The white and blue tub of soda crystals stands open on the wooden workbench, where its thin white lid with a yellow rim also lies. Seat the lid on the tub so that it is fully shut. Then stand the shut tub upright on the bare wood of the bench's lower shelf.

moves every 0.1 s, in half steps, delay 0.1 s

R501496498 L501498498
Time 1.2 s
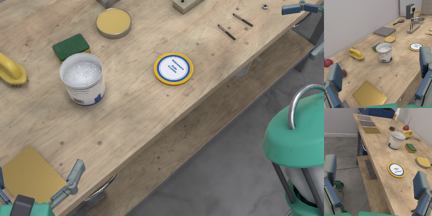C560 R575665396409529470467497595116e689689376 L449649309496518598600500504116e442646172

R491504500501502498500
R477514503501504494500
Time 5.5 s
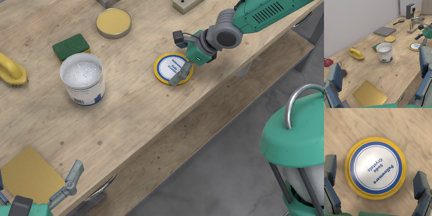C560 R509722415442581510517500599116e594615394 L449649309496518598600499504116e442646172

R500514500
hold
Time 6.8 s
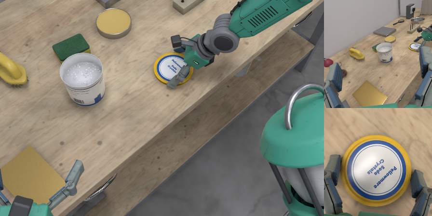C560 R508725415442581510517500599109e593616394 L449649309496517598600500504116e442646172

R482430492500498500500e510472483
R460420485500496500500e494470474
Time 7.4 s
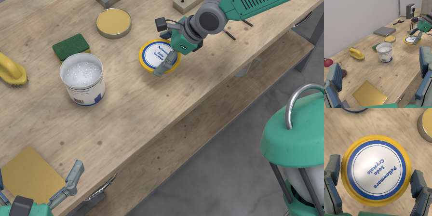C560 R494702410442581507512500599109e589605384 L449649309496517598600500504116e442646172

R420436471501490503500e453500474
R412450469501490503500
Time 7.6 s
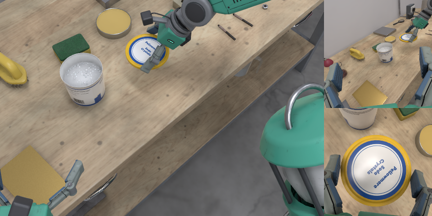C560 R488696408442581505509500600109e587605382 L449649309496517598600500504116e442646172

R407470469500490500500
R403486468499492502500
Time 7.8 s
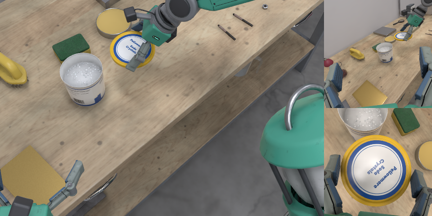C560 R476690404441581503505500600109e578607378 L449649309496517598600500504116e442646172

R400496467501492503500
R404500467501492503500
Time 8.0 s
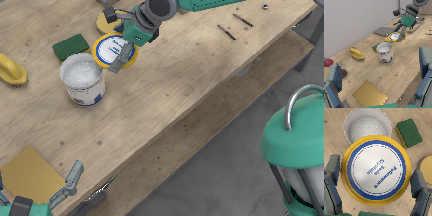C560 R465689401441581501501500600109e569611376 L449649309496518598600500504116e442645172

R422506472501494503500
R445512480501496503500
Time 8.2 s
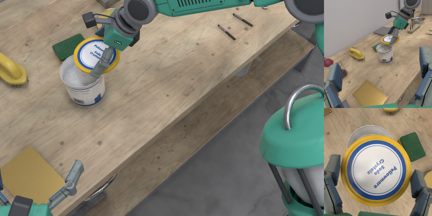C560 R454690397441581499498500600109e561617374 L449649309496518598600499504116e442645172

R471520491e469540503
R493526496500498500500e483530509
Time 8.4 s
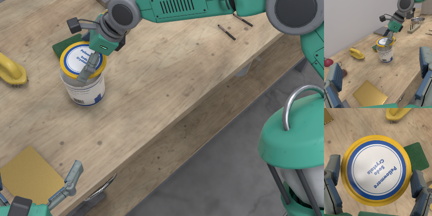C560 R450691395441581498497500600109e559619373 L448649309496517598600499504116e442645172

R503518502
hold
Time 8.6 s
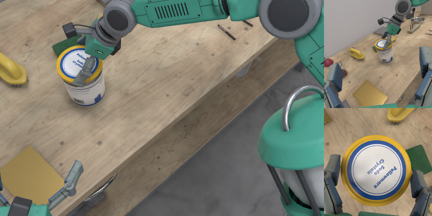C560 R448695395441581498496500600109e558622374 L449649309496518598600500504116e442645172

hold
hold
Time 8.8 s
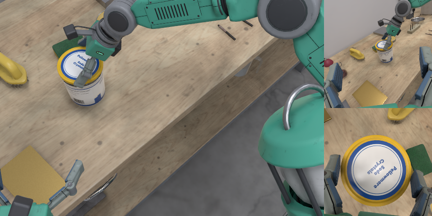C560 R448695395441581498496500600109e558622374 L449649309496518598600500504116e442645172

R499502497500500496500
R495506497500500491500
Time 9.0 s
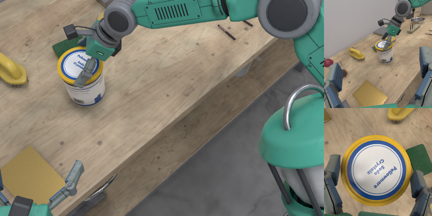C560 R448695395442582498496500600109e557622374 L449649309496518598600500504116e442645172

R495510497500500491500
R497508498501500494500
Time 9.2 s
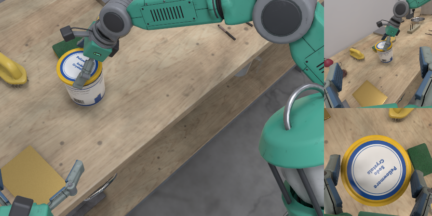C560 R447697395445584498496500600109e555624373 L449649309496518598600500504116e442645172

R503506499
R508502502
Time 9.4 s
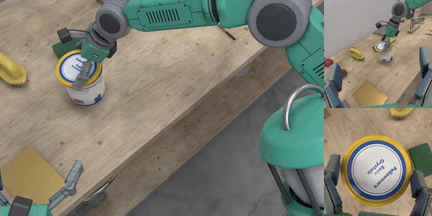C560 R446698395446584498496500600109e554625372 L449649309496517598600499504116e442645172

R512500500
R513496501
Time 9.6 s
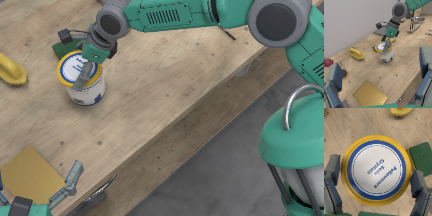C560 R447698395446584498496500600109e554624372 L449649309496517598600500504116e442645172

R512496500499500502500
R509498500
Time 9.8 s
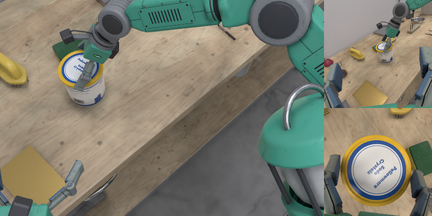C560 R448698395446584498496500600109e555624373 L449649309496517598600500504116e442645172

R507498499500500504500
R507500499501500507500
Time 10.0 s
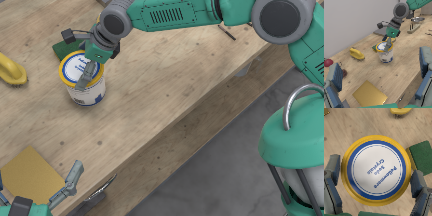C560 R448698395445583498496500600109e556623373 L449649309496517598600500504116e442645172

R507500499501500507500
R507502499499500506500
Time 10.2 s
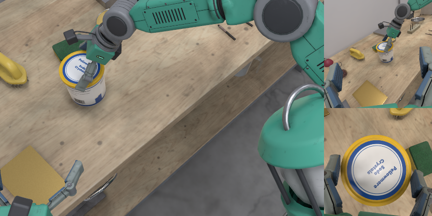C560 R449699395442582498496500600109e557623374 L449649309496517598600500504116e442645172

R504504500
R503508499
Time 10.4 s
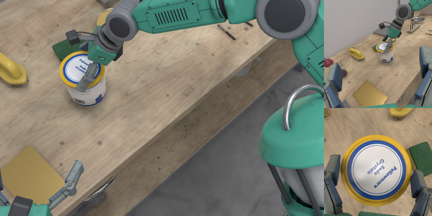C560 R449699395441581498496500600109e557623375 L449649309496517598600500504116e442645172

R503514499
R502520501
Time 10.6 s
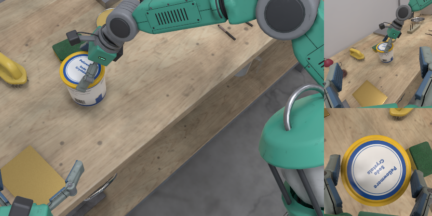C560 R449699395441581498496500600109e557623375 L449649309496517598600500504116e442645172

R502528501
R500532500
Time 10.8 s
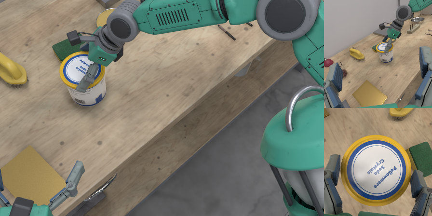C560 R449700395440580498496500600109e557623375 L449648308496517598600500504116e442645172

R500534500
hold
